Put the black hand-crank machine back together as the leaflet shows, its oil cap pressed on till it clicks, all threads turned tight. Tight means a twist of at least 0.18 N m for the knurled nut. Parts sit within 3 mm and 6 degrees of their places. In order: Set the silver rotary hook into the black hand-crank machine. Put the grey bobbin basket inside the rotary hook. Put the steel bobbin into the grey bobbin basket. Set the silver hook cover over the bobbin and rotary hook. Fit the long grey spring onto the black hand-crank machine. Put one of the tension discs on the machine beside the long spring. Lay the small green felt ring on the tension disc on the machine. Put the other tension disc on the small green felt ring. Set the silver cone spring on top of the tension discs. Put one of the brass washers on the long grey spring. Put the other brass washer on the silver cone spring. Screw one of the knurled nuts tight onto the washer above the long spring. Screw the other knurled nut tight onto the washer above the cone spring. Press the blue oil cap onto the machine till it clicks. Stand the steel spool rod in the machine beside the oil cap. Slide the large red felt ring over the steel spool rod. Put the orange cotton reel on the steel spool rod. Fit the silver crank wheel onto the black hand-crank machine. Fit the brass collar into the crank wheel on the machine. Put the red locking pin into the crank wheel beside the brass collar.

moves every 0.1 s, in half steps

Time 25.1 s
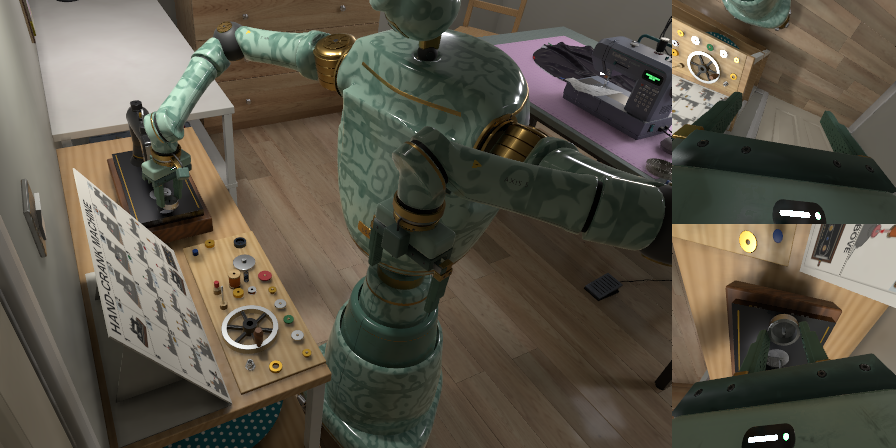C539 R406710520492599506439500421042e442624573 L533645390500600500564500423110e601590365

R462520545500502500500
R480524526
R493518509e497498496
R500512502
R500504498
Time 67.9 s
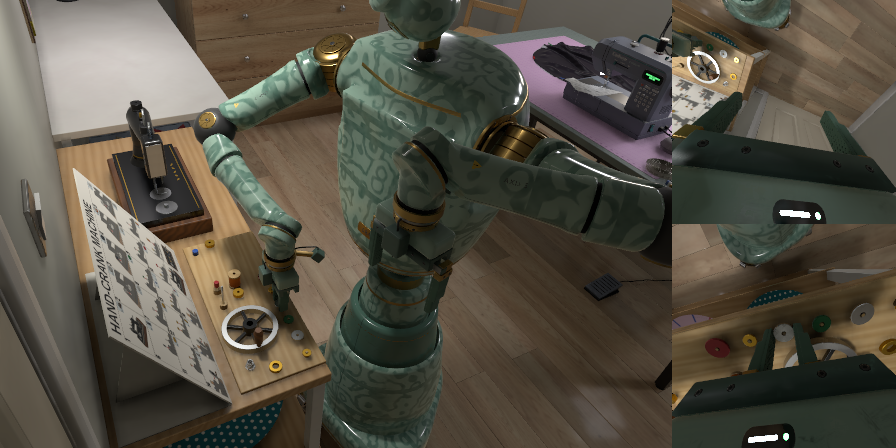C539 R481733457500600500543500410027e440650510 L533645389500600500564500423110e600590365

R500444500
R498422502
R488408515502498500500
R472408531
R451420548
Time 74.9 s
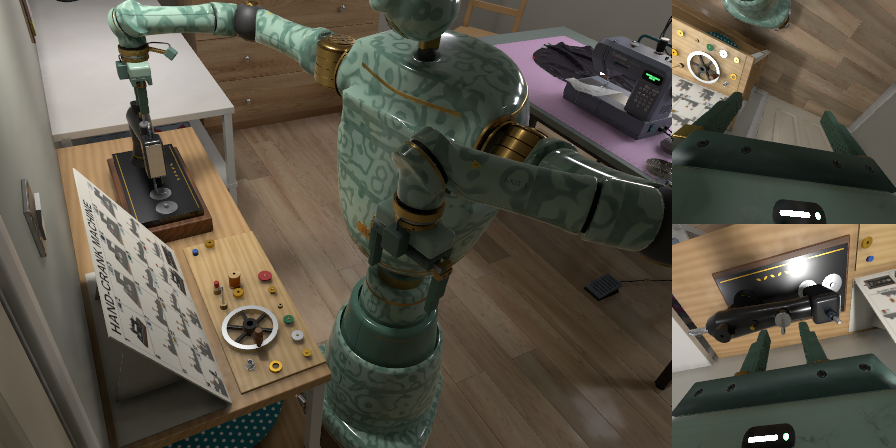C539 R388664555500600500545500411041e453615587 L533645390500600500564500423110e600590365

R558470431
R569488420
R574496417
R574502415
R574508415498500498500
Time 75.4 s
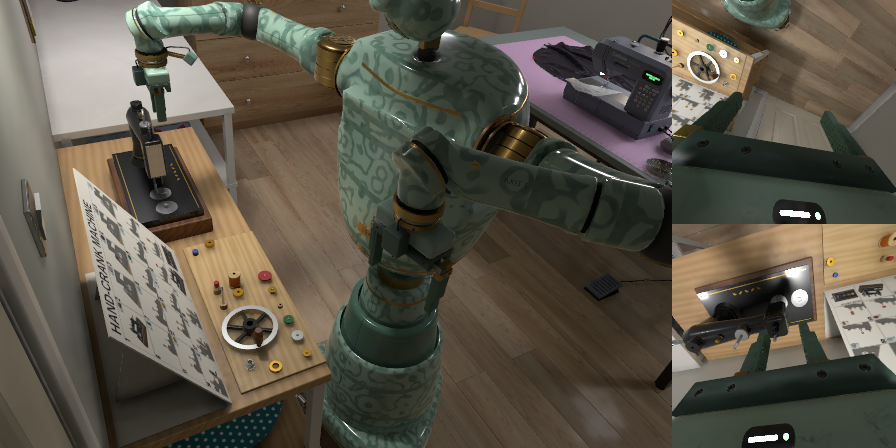C539 R405660535499600501545501411041e453615587 L533645390500600500564500423110e600590365

R574514413
R574522415
R573530419
R573538421498500498497
R573546423e467502461
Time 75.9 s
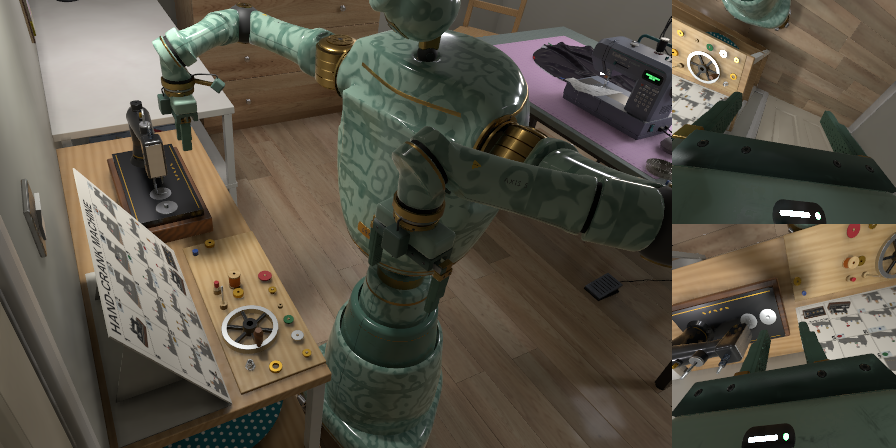C539 R424667513499600500545501411038e448616581 L533645389500600500564500423110e600590365

R571550425e464500453
R568552426e463508447
R568556428e462516440
R570556429
R570556429
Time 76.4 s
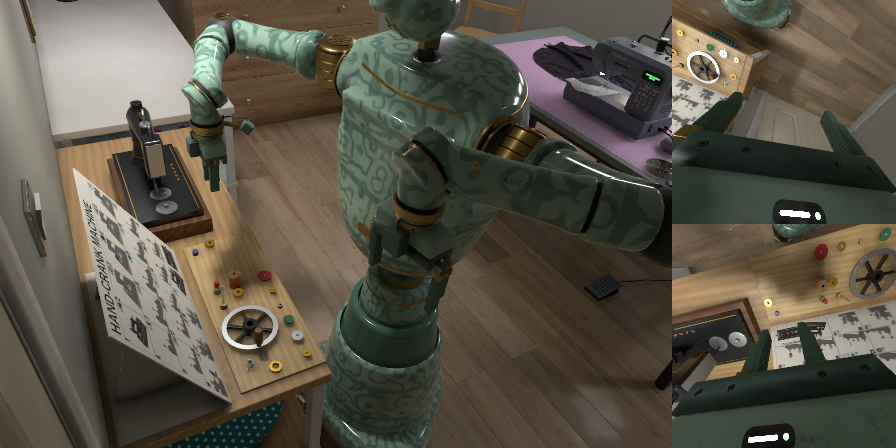C539 R441681494499600500545501411038e438618566 L533645390500600500564500423110e600591365

R570556427498500498500
R570556427
R568556428
R568556430
R570554431
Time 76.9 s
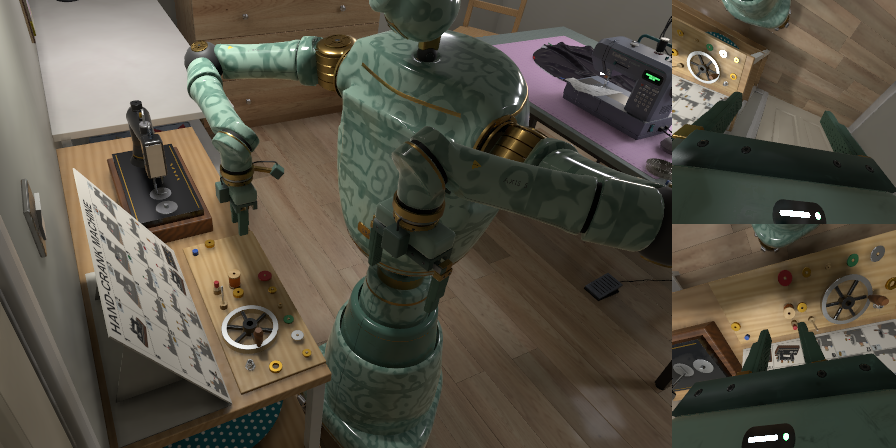C539 R459696476499600500545501411038e431627540 L533645389500600500564500423110e600590365

R570554429500500498500
R570556429
R570556429
R570554429
R566560432498500500497
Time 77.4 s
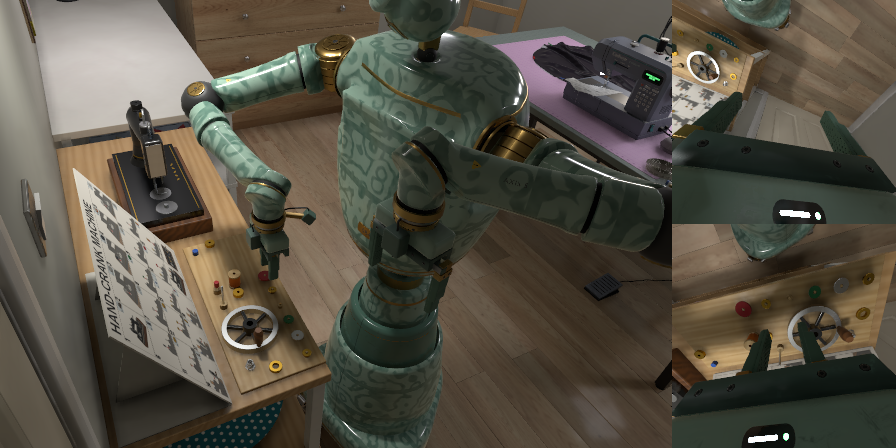C539 R477710457499600501545501411038e435639513 L533645389500600500564500423110e600590365

R561568437498500500497
R547572452
R528572471
R514560488
R506540497
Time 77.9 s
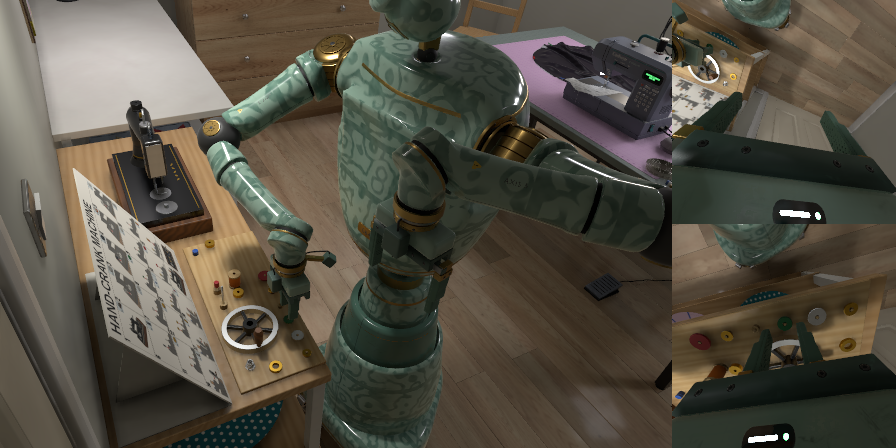C539 R487728446499600501545501411035e445651500 L533645389500600500564500423110e600591365

R502522500
R500512500
R500506500
hold
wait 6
R498500500
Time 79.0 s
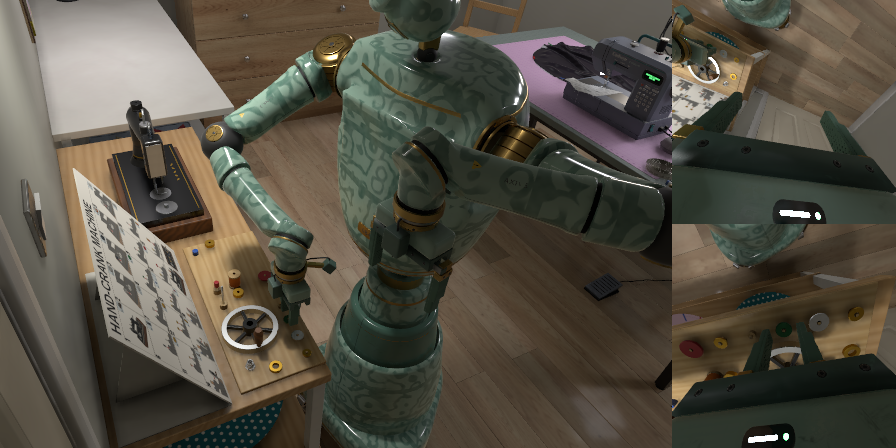C539 R487731446499600500545500411035e446653501 L533645389500600500564500423110e600591365

hold
hold
hold
R500506502
R500512502
R498512502
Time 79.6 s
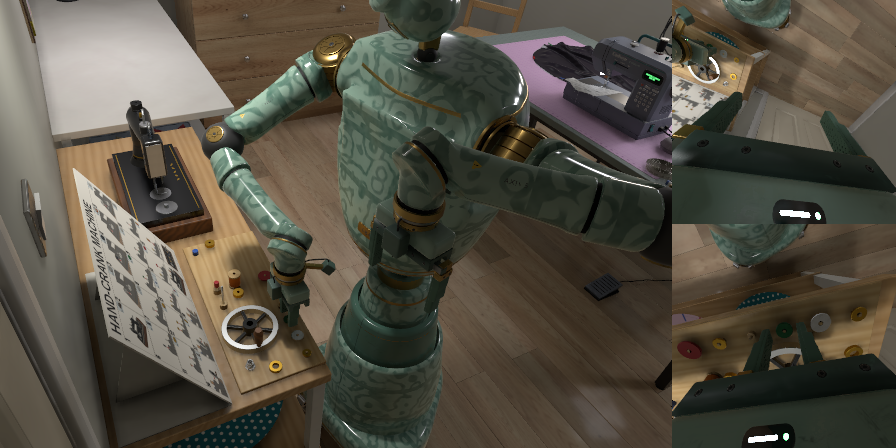C539 R487733446499600500545500411035e446654501 L533645389500600500564500423110e600591365

R498508500
R500506500
hold
hold
R500500500500500500479
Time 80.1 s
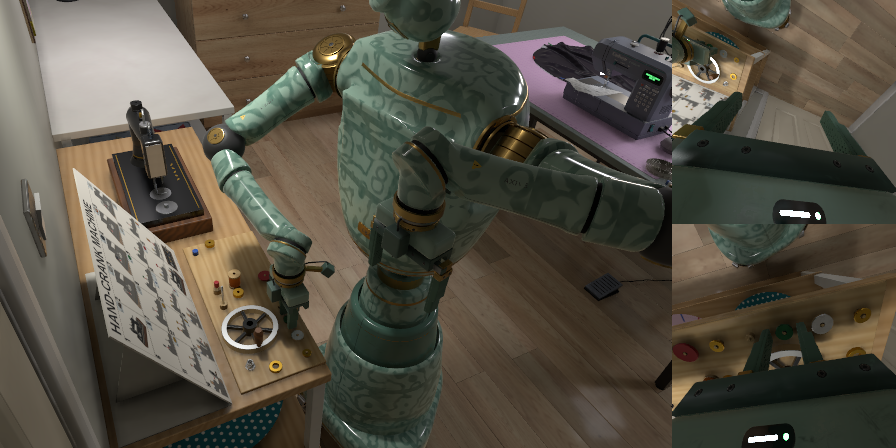C539 R487734446499600500545500411035e447655501 L533645389500600500564500423110e600591365

hold
hold
hold
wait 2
R502486502
R502470502
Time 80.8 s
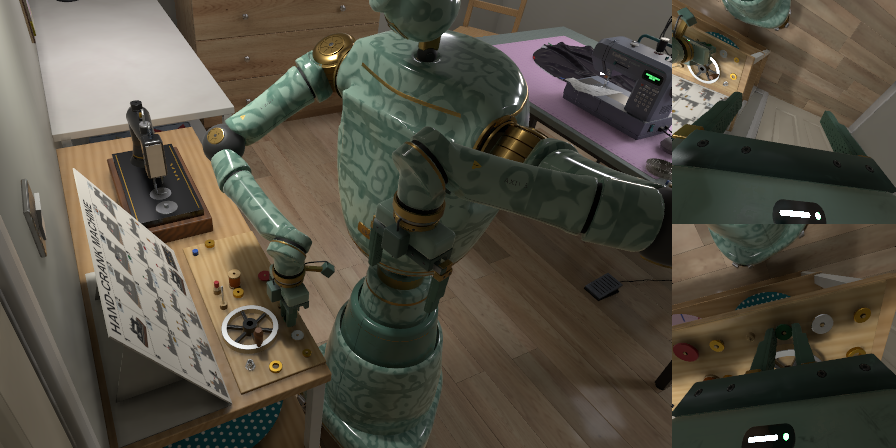C539 R487733446499600500545500411023e446655501 L533645389500600500564500423110e600591365

R500444502
R497420504
R486408514
R472410531
R451424550
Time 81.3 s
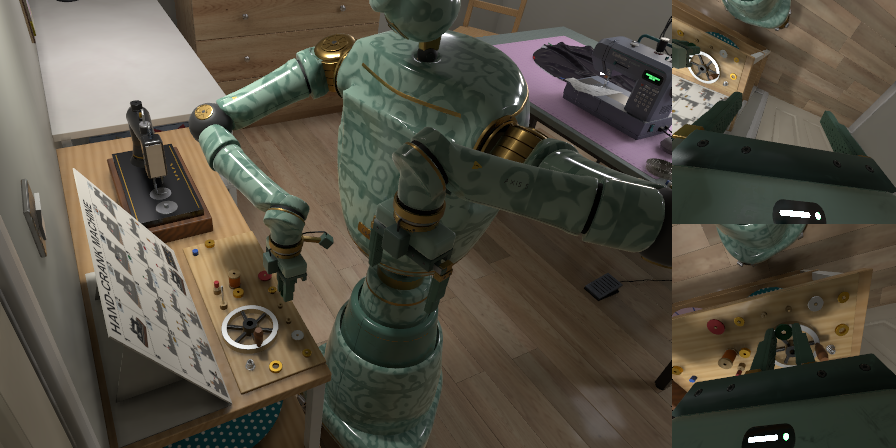C539 R484713449499600499545500411023e439642504 L533645389500600500564500423110e600591365

R439440563
R432448568e467462595
R430450569
R430450571
R432450572
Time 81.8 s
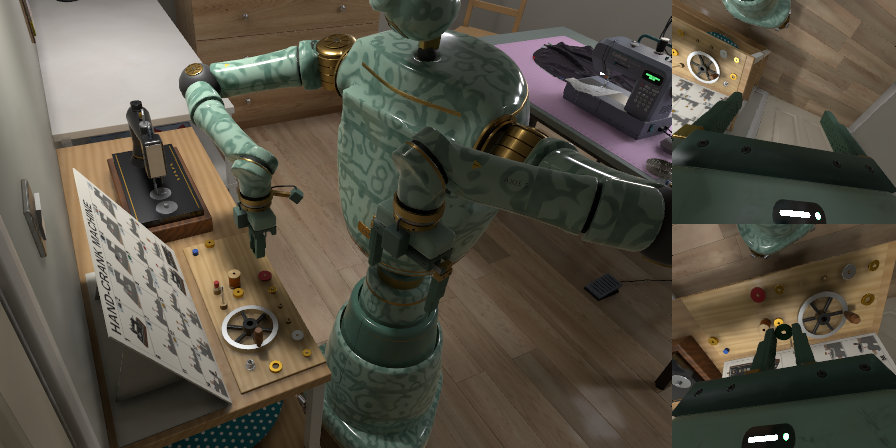C539 R466699466500600500545500411023e431630528 L533645389500600500564500423110e600590365

R430448569
R430450569
R430450569
R430448571500500502500
R432448572
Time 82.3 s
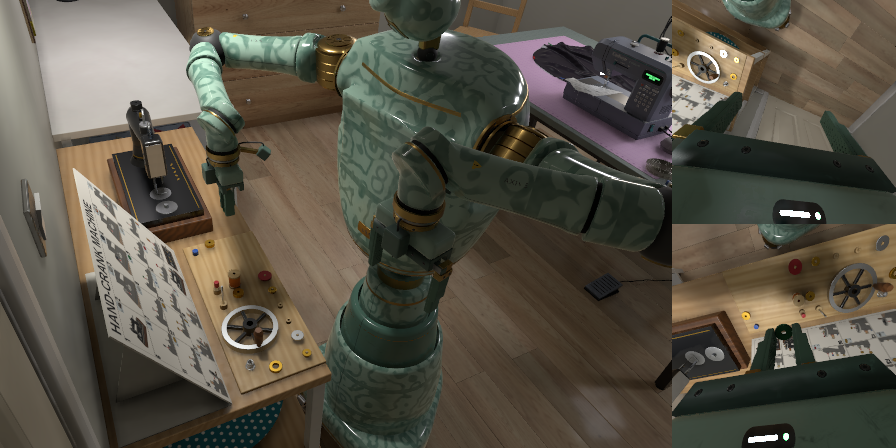C539 R448685484500600499545499411023e433621555 L533645389500600500564500423110e600590365

R432450572
R430450569
R430450569
R430450571
R430450571
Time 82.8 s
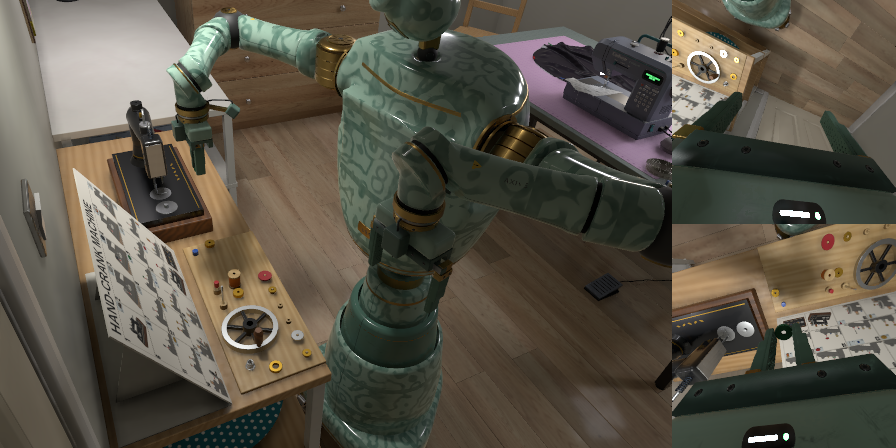C539 R430672503500600499545499411023e443616574 L533645389500600500564500423110e600590365

R432452572
R432456574
R431464576
R433470580502500502500
R432476584
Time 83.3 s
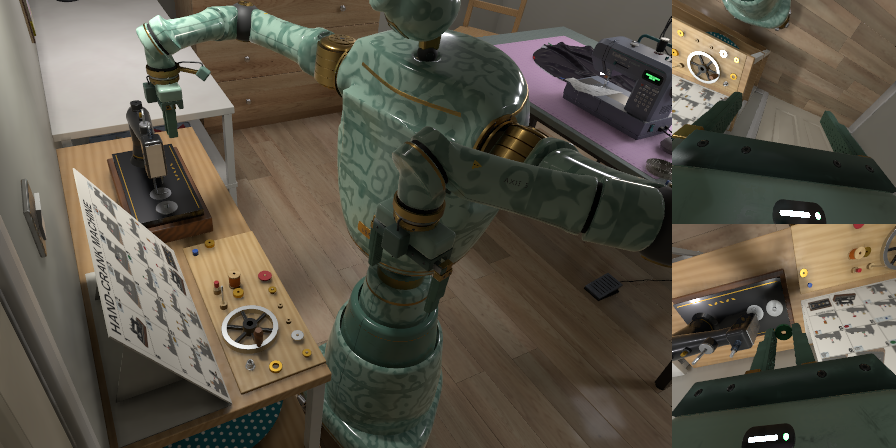C539 R412661522500600499545499411023e450615584 L533645389500600500564500423110e600590365

R432482584
R432490586
R434494586
R436496588
R438500585
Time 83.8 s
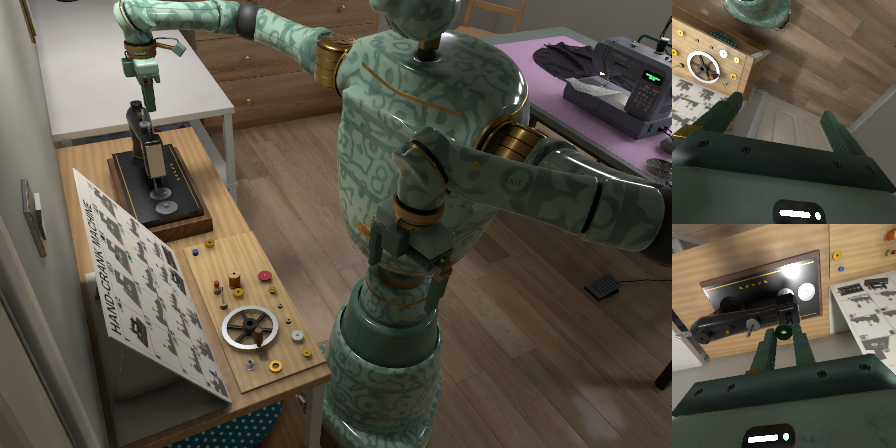C539 R394658545501600499545499411023e452615586 L533645389500600500564500423110e600590365

R448514570
R463526550
R480526526
R493520509
R498512502
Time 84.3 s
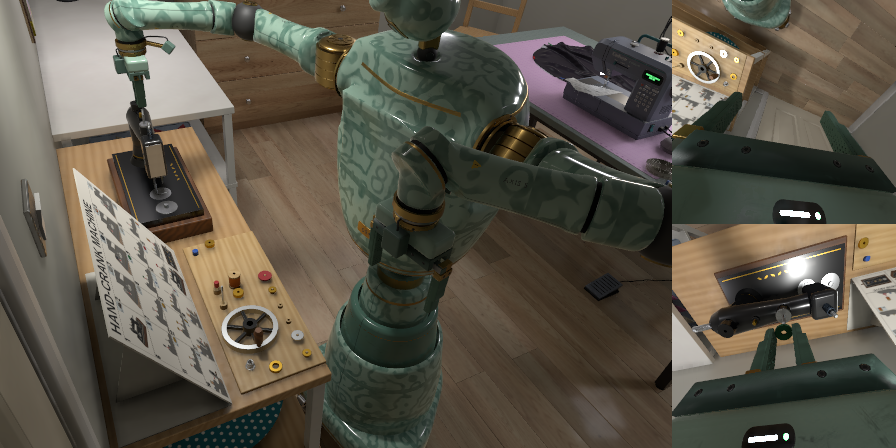C539 R386663556500600500545500411023e452615586 L533645389500600500564500423110e600590365

R500506500
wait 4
R500500500
hold
hold
hold
R502504500
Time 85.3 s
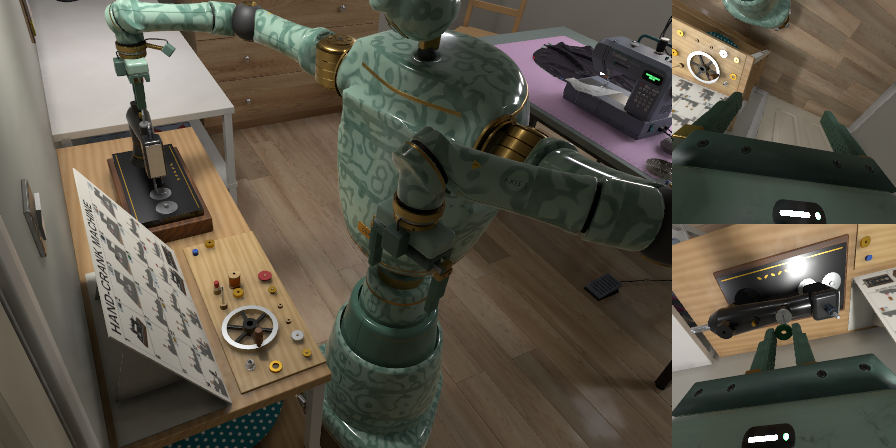C539 R386664556500600500545500411023e452615586 L533645389500600500564500423110e600590365

R500510500
R500512500
R500514500
R502526500
R502538500
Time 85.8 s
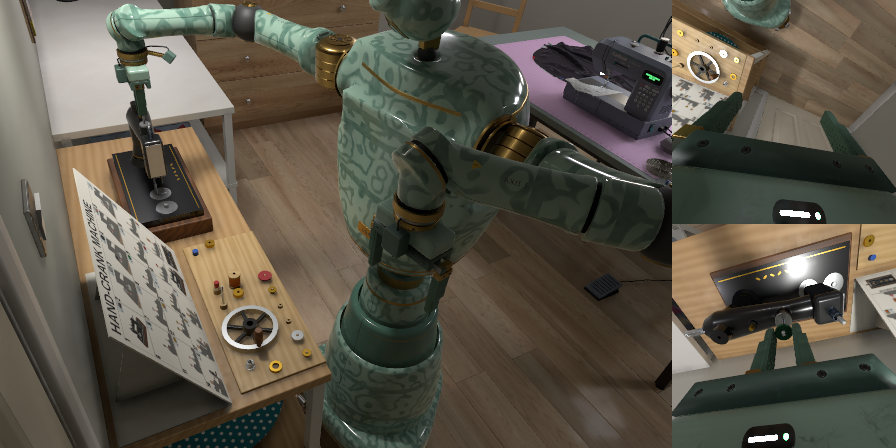C539 R386669556500600500545500411023e452616586 L533645389500600500564500423110e600590365

R500540502
R500536502
R502526500
R502514500
hold
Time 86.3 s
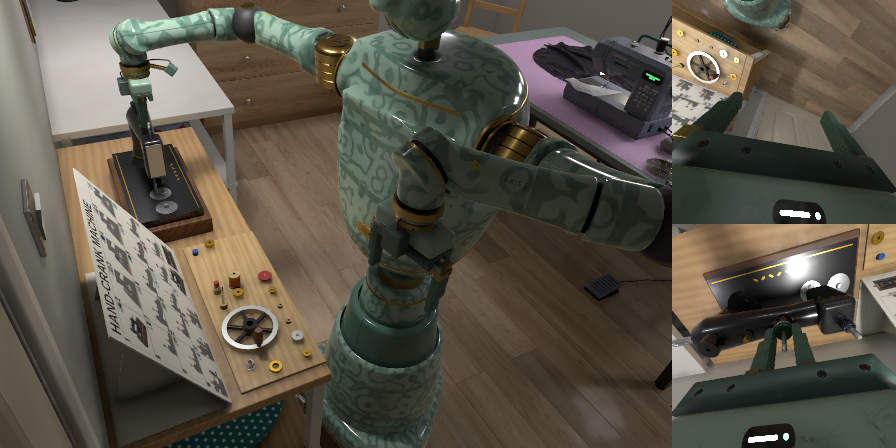C539 R386677556500600500545500411023e452617586 L533645389500600500564500423110e600590365

hold
hold
R500500500500500500510
R500500500500500500508
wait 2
R502490500
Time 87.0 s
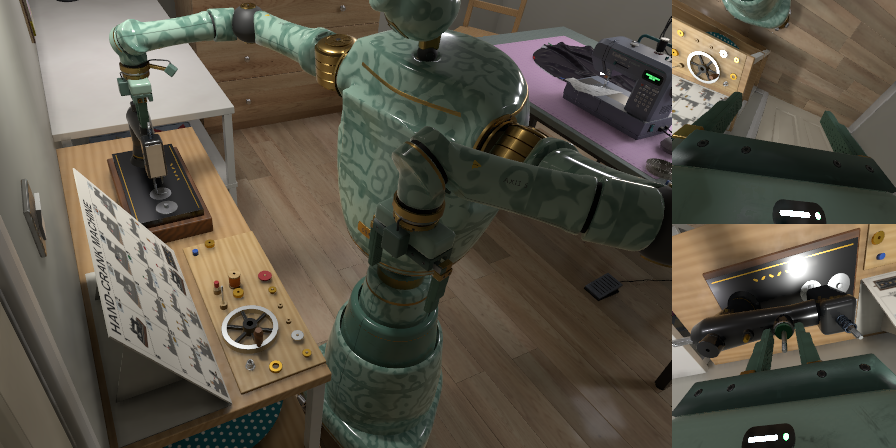C539 R386677556500600500545500411031e452617586 L533645389500600500564500423110e600590365

R502478500
R502456502500500500506
R502430502
R516428484
R541450453
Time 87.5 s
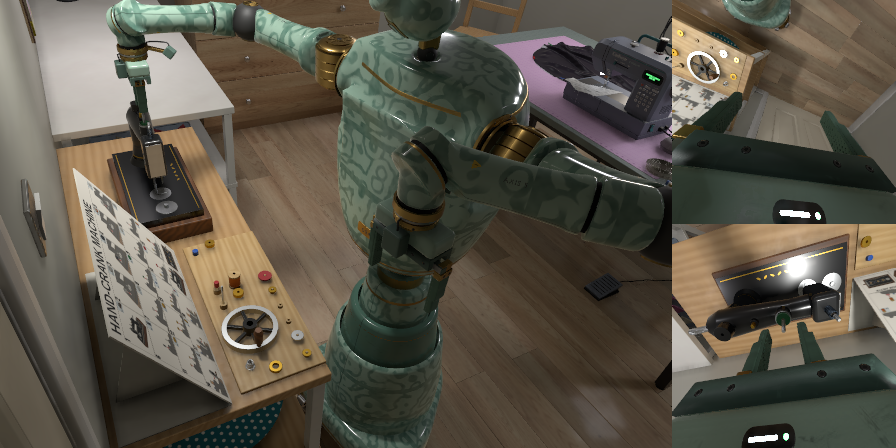C539 R387664555500600500545500411037e452615586 L533645390500600500564500423110e600590365

R560474429
R569488418
R574498415
R576502415
R574506415
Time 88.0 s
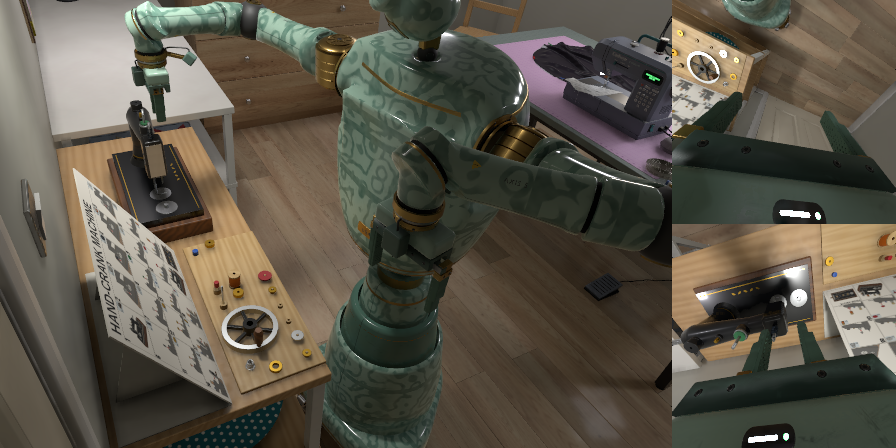C539 R403660537499600500545501411037e453615587 L533645389500600500564500423110e600590365

R574512413
R572520415
R572528417e473498472 Le500500502
R571536419
R571540421
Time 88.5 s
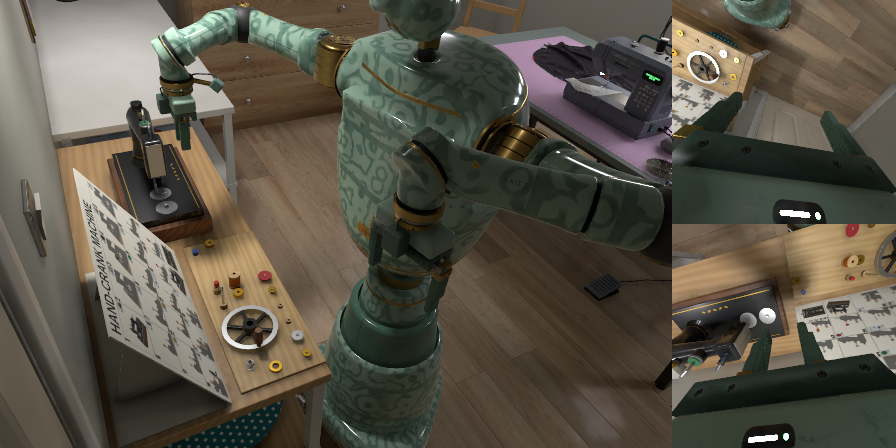C539 R423666513499600500545501411037e447615581 L533645390500600500564500423110e600590365

R571548423
R569550424498500498500
R569550424
R567550424
R569552424498500498503
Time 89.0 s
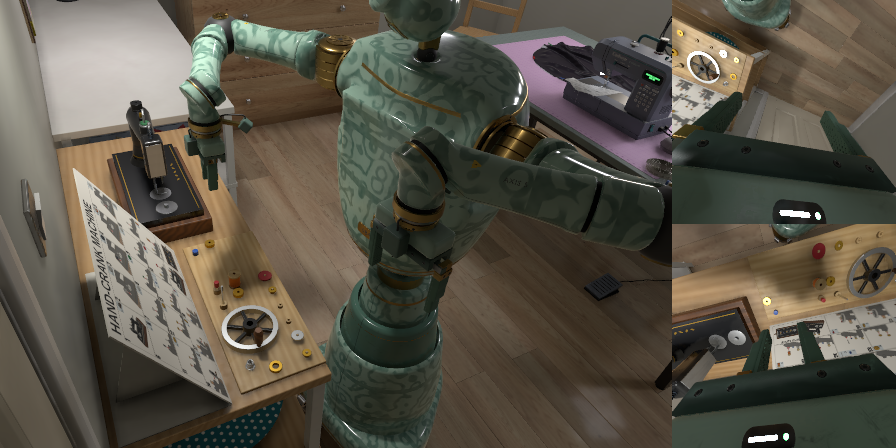C539 R441679493499600500545501411037e437618564 L533645389500600500564500423110e600590365

R569550424
R569550424
R567550424
R566550426
R566550426
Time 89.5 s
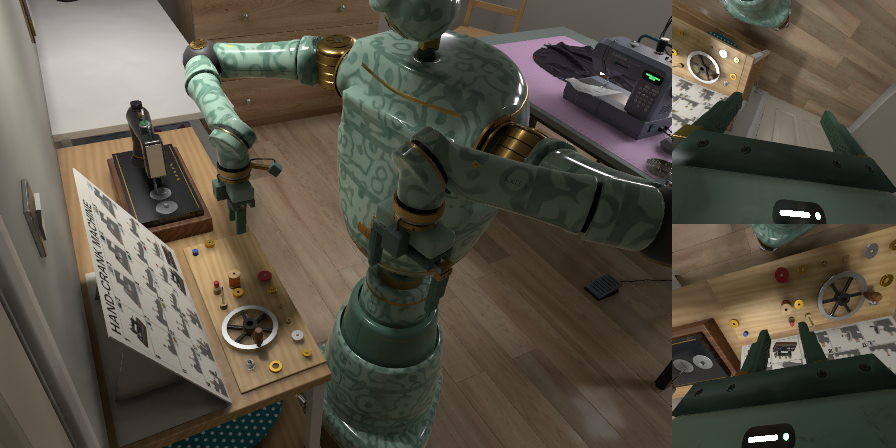C539 R458692473499600500545501411040e430625539 L533645389500600500564500423110e600590365

R569550424
R568550426
R566550426500502498500
R566550426
R566550426
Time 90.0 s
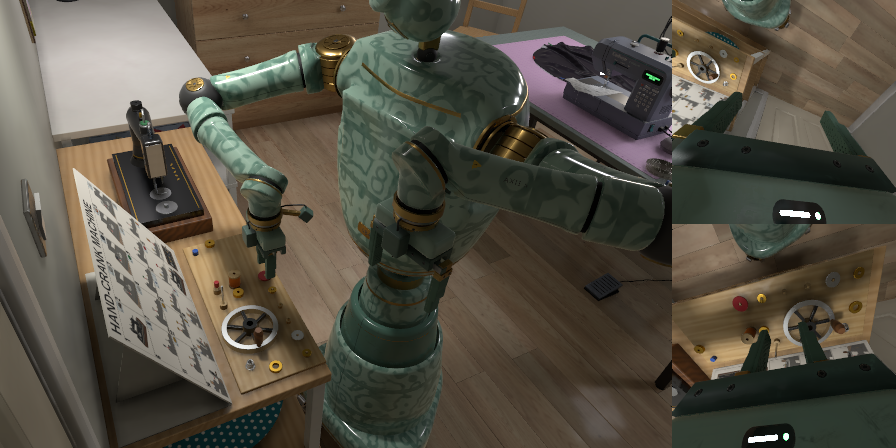C539 R474705456500600501544501410040e435635511 L533645389500600500564500423110e600590365

R566550426
R564556428e552552424
R559564433
R545568449
R526568471
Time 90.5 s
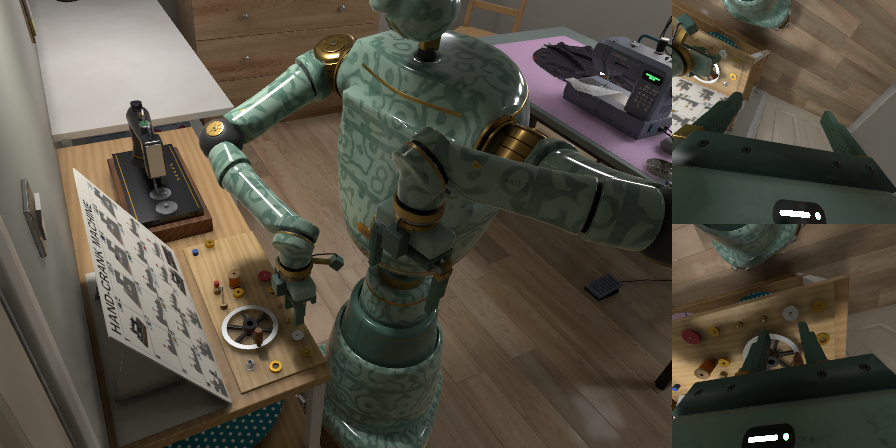C539 R490720437500600501544501410040e448648491 L533645389500600500564500423110e600590365

R512558487
R503540496
R500522500
R500510502
R500504502
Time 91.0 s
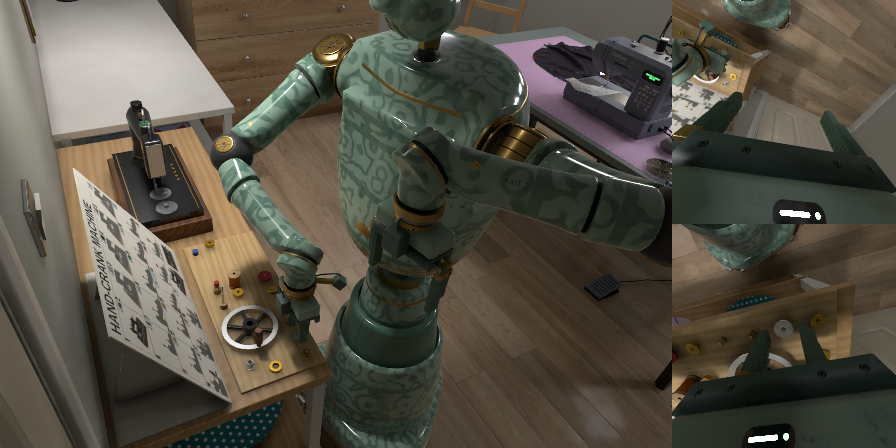C539 R492731435500600500544501410040e453654490 L533645389500600500564500423110e600590365

hold
hold
R500500500
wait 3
R500506500
R500514500
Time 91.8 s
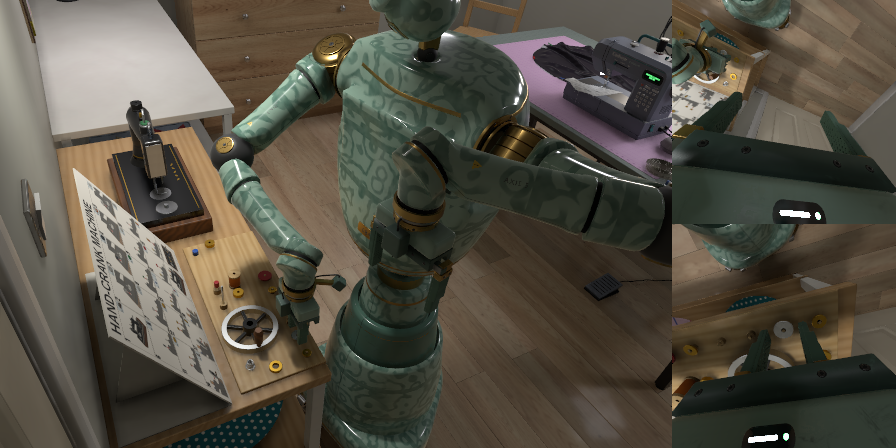C539 R492732434500600500544500410040e453655491 L533645389500600500564500423110e600590365

R500514502
R500510502
hold
R502502500
hold
R500500500500500500478
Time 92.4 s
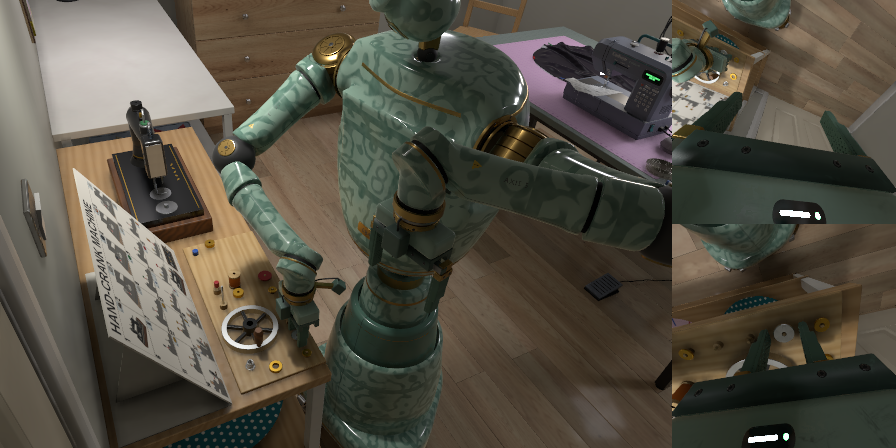C539 R492734435500600500544500410040e454656491 L533645389500600500564500423110e600590365

hold
hold
hold
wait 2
R502486502
R502470502
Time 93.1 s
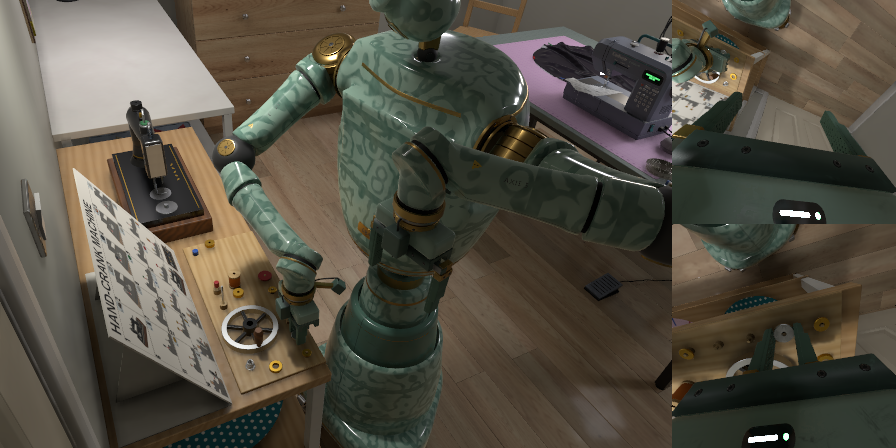C539 R492733435500600500544500410027e453656491 L533645389500600500564500423110e600590365

R500444502
R497422504
R488410517
R474410531
R453424550
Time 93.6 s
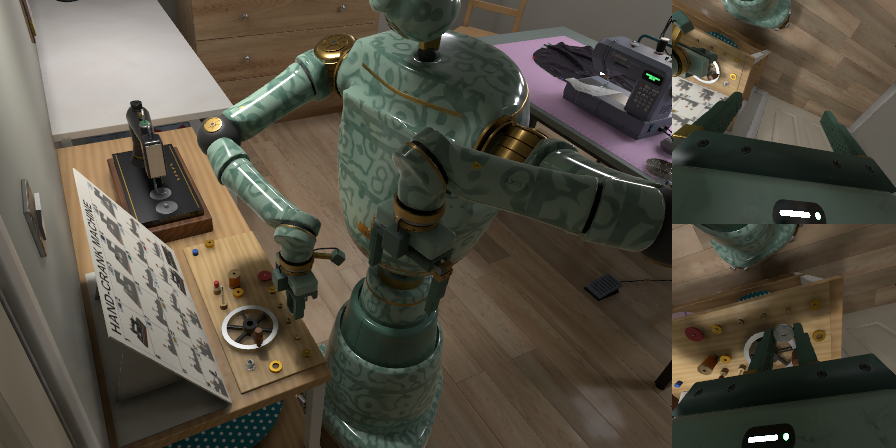C539 R489714438499600500544500410027e445643493 L533645389500600500564500423110e600590365

R439442565
R434452572
R432454574
R432454574
R432454574500498500500
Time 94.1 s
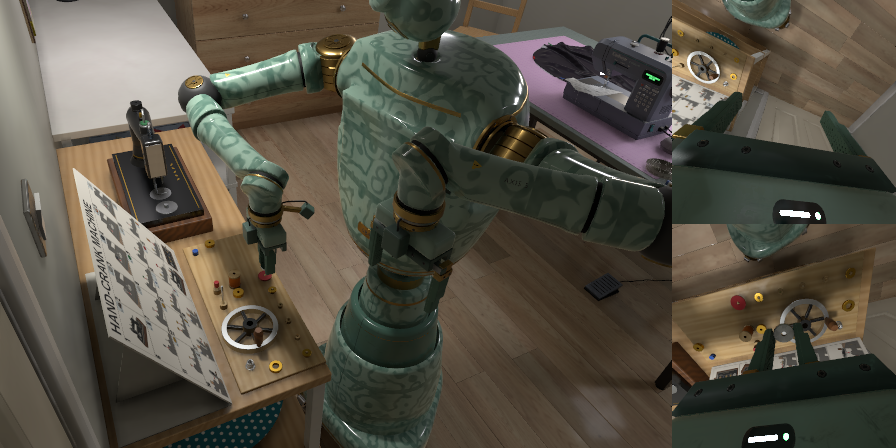C539 R472700456500600500544500410027e433632515 L533645389500600500564500423110e601590365

R432454574
R432454574
R432454574502500502500
R431454576
R431454576
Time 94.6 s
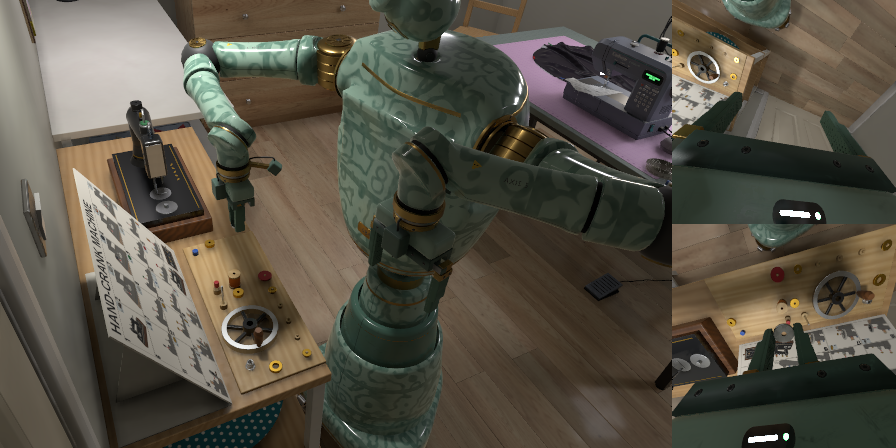C539 R455688475500600499545500411027e431622543 L533645389500600500564500423110e601590365

R432454574
R432454574
R432454574
R432454574
R431452576
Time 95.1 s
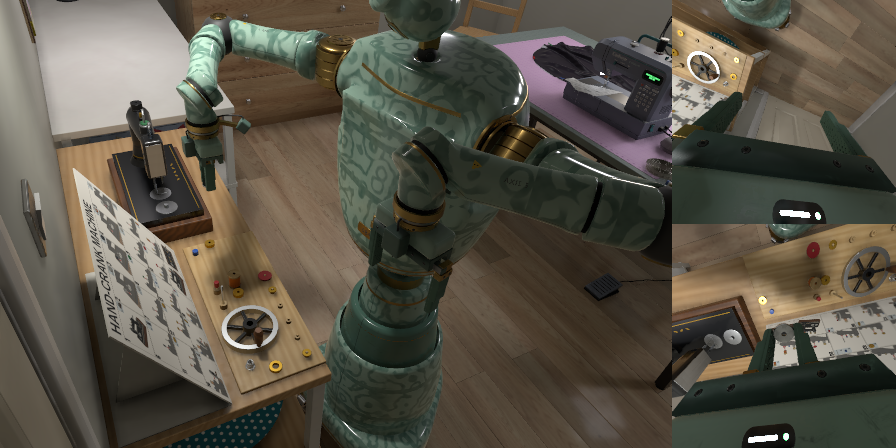C539 R437676494500600499545499411027e438617567 L533645389500600500564500423110e601590365

R432452574
R432454574
R431458576502500502500
R433462578
R433466580
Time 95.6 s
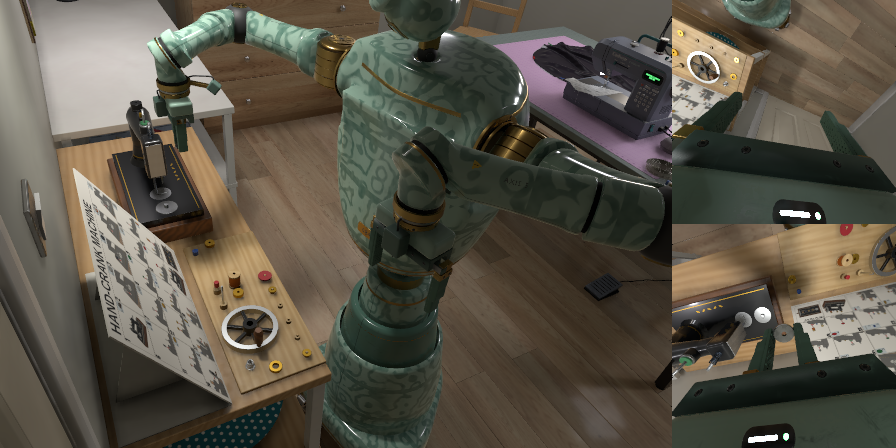C539 R419664514500600500545500411027e447615580 L533645389500600500564500423110e601590365

R433472582
R432478584
R432484586
R434488588
R436494586
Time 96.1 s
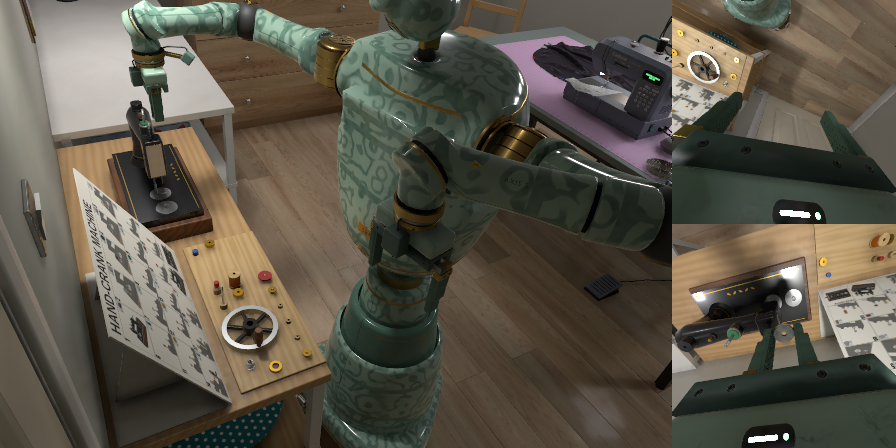C539 R401659536501600500545499411027e452615586 L533645389500600500564500423110e601590365

R434498588
R436502584
R450512570
R465522550
R480524526
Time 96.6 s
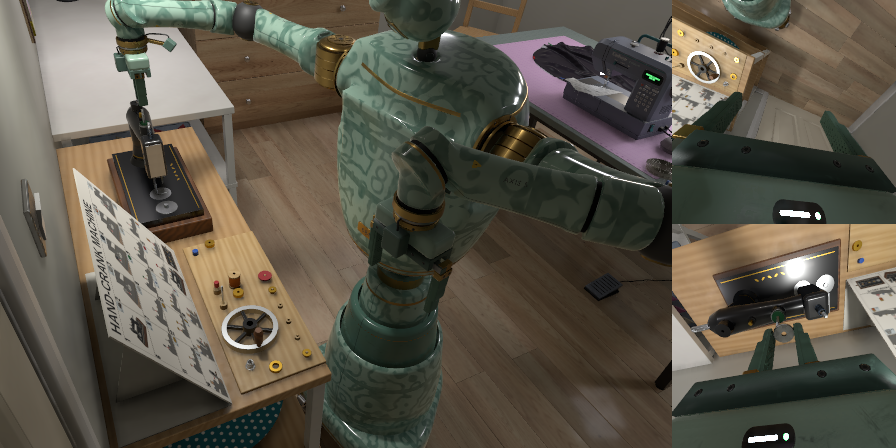C539 R387661555501600500545499411027e452615586 L533645390500600500564500423110e601590365

R491520509
R498514502
R502508500
hold
R500500500
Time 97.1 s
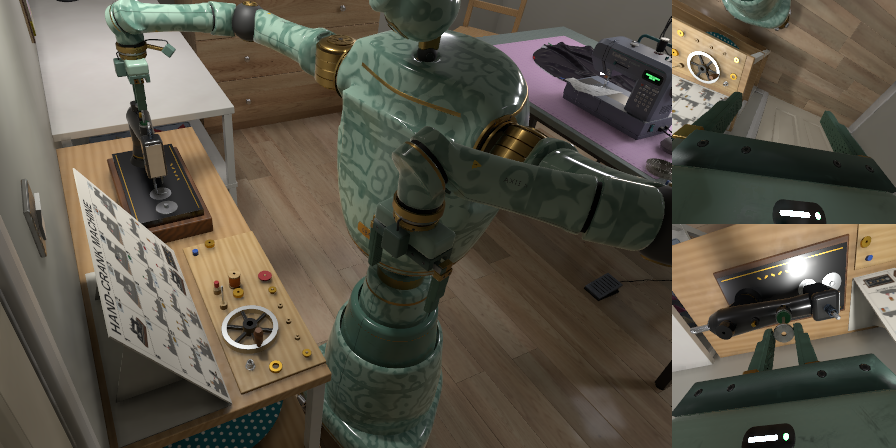C539 R386664556500600500545500411027e452615586 L533645390500600500564500423110e600590365

hold
hold
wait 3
R502504500
R504508501
R502510500
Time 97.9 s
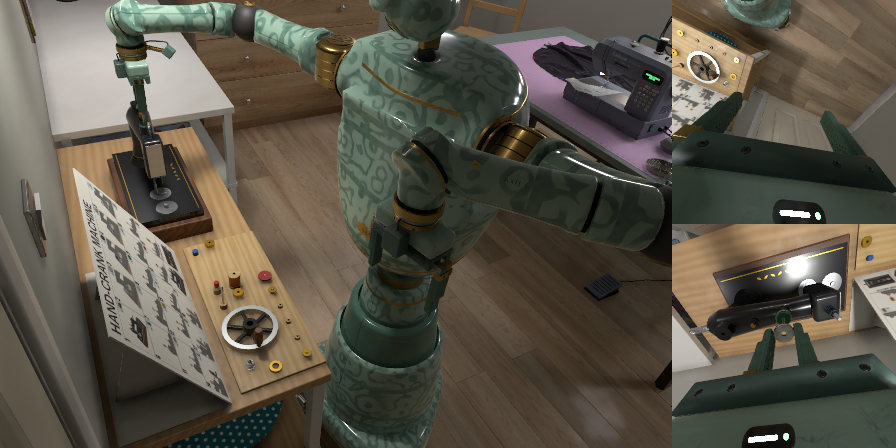C539 R386665556500600500545500411027e452616586 L533645389500600500564500423110e600590365

R500512500
R500524500
R502534500
R502538502
R502532502
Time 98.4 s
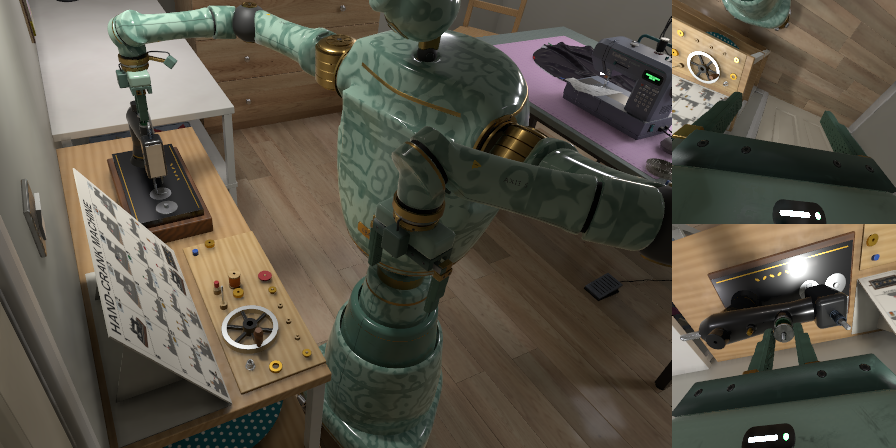C539 R386673556500600500545500411027e452616586 L533645389500600500564500423110e600590365

R500522500
R500512500
hold
R502500500
hold
hold
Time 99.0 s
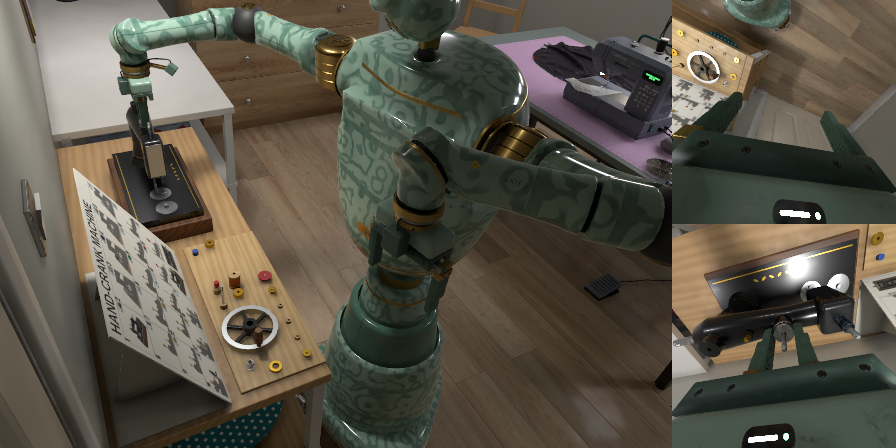C539 R386676556500600500545500411027e452617586 L533645389500600500564500423110e600590365

R500498500500500500510
R500498500500500500508
hold
hold
R502498500
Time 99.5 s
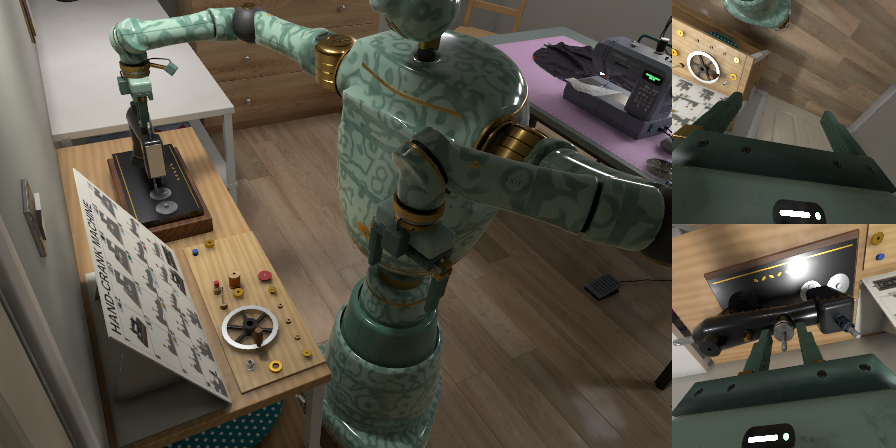C539 R386676556500600500545500411035e452617586 L533645389500600500564500423110e600590365

R502486500
R502470500500500500506
R502442500500498500500
R507422493500496500500
R525438461500494500500
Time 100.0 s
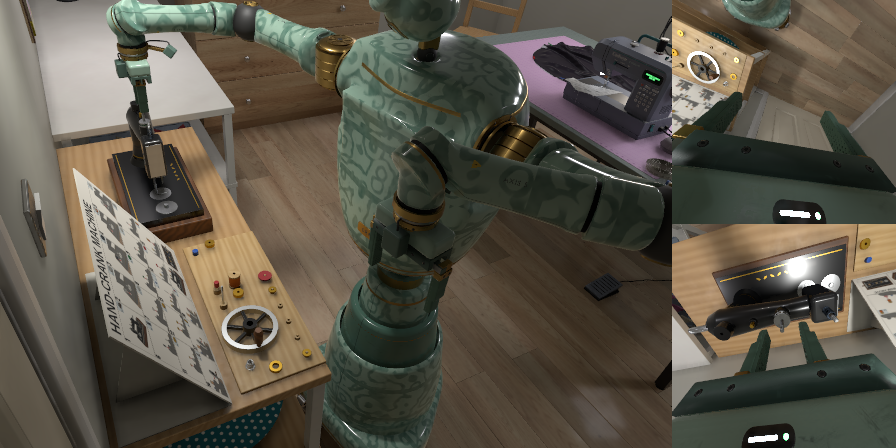C539 R387663555500600500546500411041e452615586 L533645390500600500564500423110e600590365

R544468425500490500500
R555488408500488500500
R559496405500490498497
R562500401500490498497
R560504401500490498500
